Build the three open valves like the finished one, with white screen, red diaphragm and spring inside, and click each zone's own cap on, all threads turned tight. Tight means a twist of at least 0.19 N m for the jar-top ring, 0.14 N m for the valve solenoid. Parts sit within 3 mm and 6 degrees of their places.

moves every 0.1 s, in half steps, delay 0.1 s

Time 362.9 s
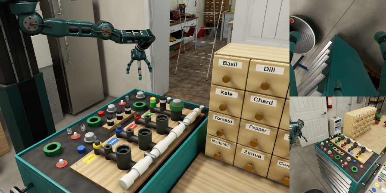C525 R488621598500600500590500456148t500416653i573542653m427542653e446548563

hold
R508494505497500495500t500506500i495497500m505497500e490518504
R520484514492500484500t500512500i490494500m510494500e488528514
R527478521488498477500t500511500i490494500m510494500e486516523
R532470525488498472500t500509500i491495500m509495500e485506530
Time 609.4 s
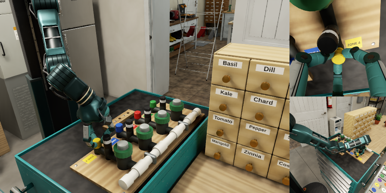C525 R458613410499600503401500483019t500484651i516509651m483510651e416566466

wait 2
R500496500500502500500t500514493i482489490m519489490
Rt500499500i499500500m501500500
Ri501500500m499500500
R500498500t500499500i501501500
R500498500t500499499i501501499m499500499
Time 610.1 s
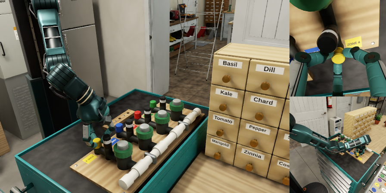C525 R458612410499600503401500484024t500482652i517510652m481511653e416566466

R500496500500504500500t500498499i501501499m499501499
R498486504500516500500t500490500i507504500m493504500
R495476508498528501500i507504501m492505500
R492466514498536501500m495503501
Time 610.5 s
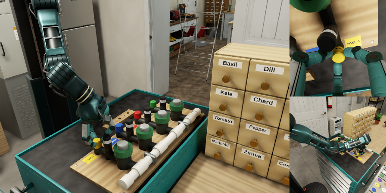C525 R458611410499600503401500489029t500478652i520511651m479512652e416567466

R489462521498538501500m499501500
R487462524498536501500
R487462524497536499500
R487462524497536499500
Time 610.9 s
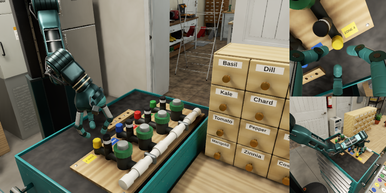C525 R456603414500600502401499516042t500471652i525514652m474515652e415572471

R485466525500536500500
R485472525500538500500
R489478521498534501500
R494488513498522501500
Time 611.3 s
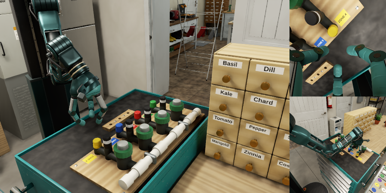C525 R453596419501600500409501542042t500471652i525514652m474515652e414576476

hold
hold
hold
hold
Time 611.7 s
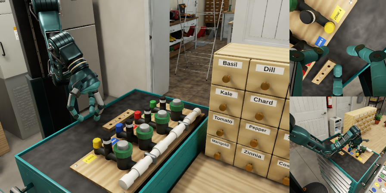C525 R452594421500600499414501551042t500471652i525514652m474515652e414578477

hold
hold
hold
hold
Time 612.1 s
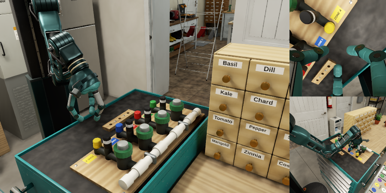C525 R452594421500600499414501551042t500471652i525514652m474515652e414577477

hold
hold
hold
hold
